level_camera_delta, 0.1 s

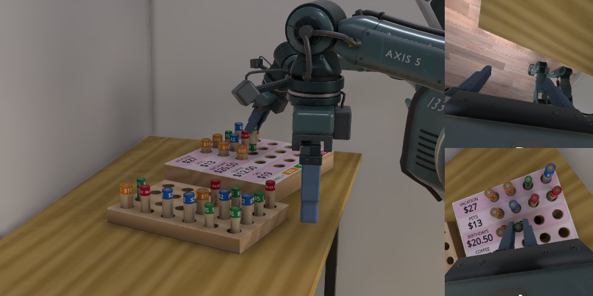R 78 467 1770, -38 87 30, 62 0 78, 17. L 111 318 873, 0 100 0, 13 0 99, 110. Base. Camera 583, 0 28 96, 100 0 0

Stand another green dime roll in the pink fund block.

R499518499500500500483 L500500500 B500500500
